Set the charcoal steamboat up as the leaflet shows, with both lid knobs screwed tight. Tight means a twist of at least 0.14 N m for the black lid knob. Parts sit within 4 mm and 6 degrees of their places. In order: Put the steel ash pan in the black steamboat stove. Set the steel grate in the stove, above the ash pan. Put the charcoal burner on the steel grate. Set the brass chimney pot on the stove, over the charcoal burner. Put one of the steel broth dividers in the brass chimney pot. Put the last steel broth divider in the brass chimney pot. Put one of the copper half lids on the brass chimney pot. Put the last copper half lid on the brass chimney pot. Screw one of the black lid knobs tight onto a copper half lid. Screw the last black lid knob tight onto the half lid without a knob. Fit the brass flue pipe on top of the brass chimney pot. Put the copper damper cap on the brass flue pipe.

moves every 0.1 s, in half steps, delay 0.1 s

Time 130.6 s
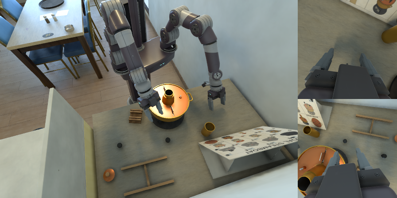C556 R504665336529587460419500441054e463572409 L604710373522587455410500456083e566607435

R498468501e501468497 L499470503e502470499
R498458501e501460497 L498458501e502460499
R499450503e499456503 L498450501e502452499
R499446503e499454503 L498446501e502450499
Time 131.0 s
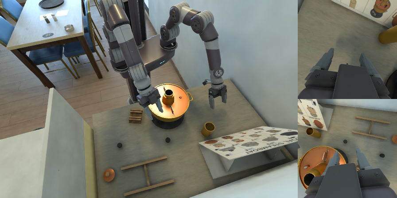C556 R504658336529587460419500441054e463564409 L604702373522587455410500456083e566598435

R499448503e500454500 L499448503e502452499
R498454501e501456497 L499452503e502454499
R498458501e501458497 L498456501e504458498
R498456501e501458497 L500456500e502458499
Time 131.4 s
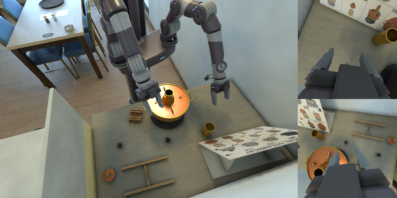C556 R504646336529587460419500441054e463554409 L604690373522587455410500456083e566588435

R499456503e502458499 L499456503e502460499
R499456503e502458499 L499456503e502458499
R499458503e501458497 L499458503e502460499
R499458503e503458496 L498458501e502462499
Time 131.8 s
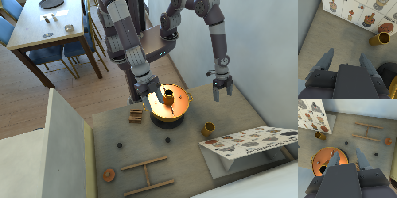C556 R504637336529587460419500441054e463544409 L604682373522587455410500456083e566578435

R498466501e503460494 L498466501e502468499
R498478501e503472494 L498478501e504480498
hold
hold
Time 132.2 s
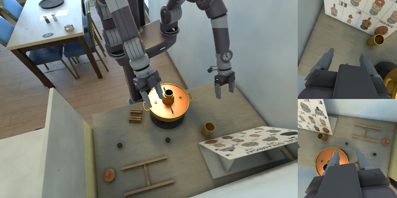C556 R504632336529587460419500441054e463538408 L604676373522587455410500456083e566574435

hold
L499496503
hold
R500500500
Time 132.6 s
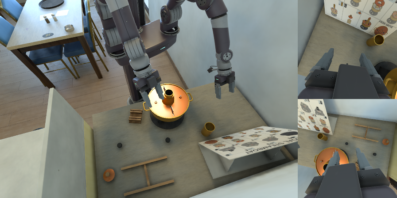C556 R504632336529587460419500441054e463539408 L604676373522587455410500456083e566574435

R504512498501496502500
R507530496504488507500
R512554489507480512500
R516574483508472514500
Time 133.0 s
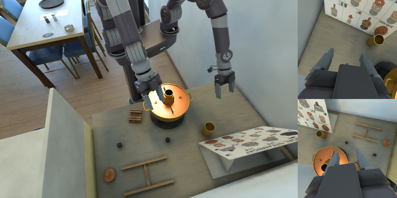C556 R506641334528590466427497432054e466542402 L604676373522587455410500456083e566574435

R521590480509466518500
R521596480510464519500
R521598480509462520500
R521596480508464519500
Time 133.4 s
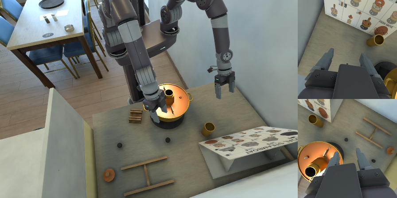C556 R510660330522595479446494416054e475556385 L604676373522587455410500456083e566574435

R519596481509464518500
R520598482510462519500
R520598482509462520500
R519596485509464520500
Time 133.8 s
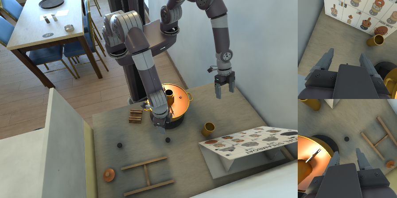C556 R515684325510599494476496403054e484576373 L604676373522587455410500456083e566574435

R518590488508466519500
R516576491506472515500
R511552494503480510500
R505528497502488504500
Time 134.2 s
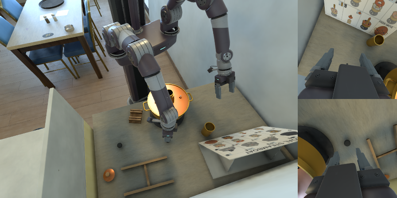C556 R519699323500600500495500400054e490595368 L604676373522587455410500456083e565574435

R502512499
R500502500498500501500
hold
hold
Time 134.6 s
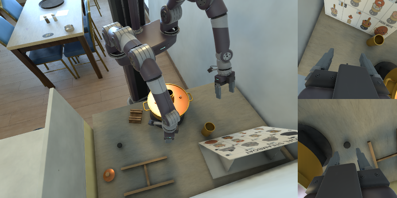C556 R519700323500600500496500400054e491597368 L604676373522587455410500456083e565574435

R498506501
R501516502
R503534501
R504548500500498500500
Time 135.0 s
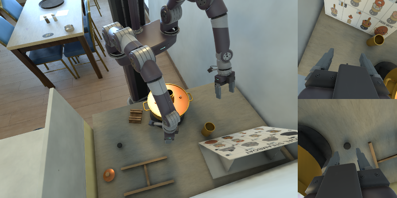C556 R520706322500600500496500400054e492601367 L604676373522587455410500456083e566574435

R503558501
R503554501
R501540502499500498500
R499524503
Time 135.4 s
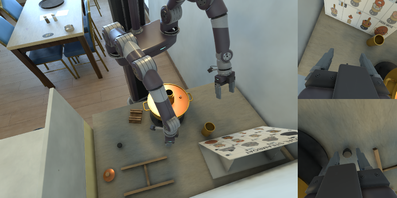C556 R520716322500600500497500400054e492613366 L604676373522587455410500456083e565574435

hold
R499500503
hold
R498498501500500500460
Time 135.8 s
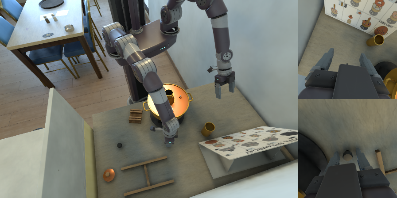C556 R520717322500600500497500400054e492614367 L604676373522587455410500456083e566573435

R498498501500500500460
R498498501500500500460
R499498503500500500490
R499498503500500500490
R499498503500500500490
